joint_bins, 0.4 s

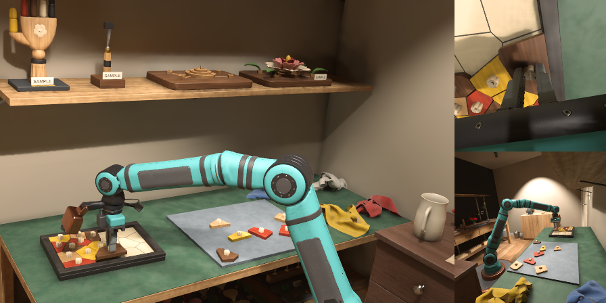R joints -35 22 85 0 73 -51, 718 465 64, -1 0 -100, -100 7 1, 17. Camera -676 1107 896, 76 -58 -30, -58 -81 10

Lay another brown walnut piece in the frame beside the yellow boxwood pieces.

128 128 128 128 128 128 0
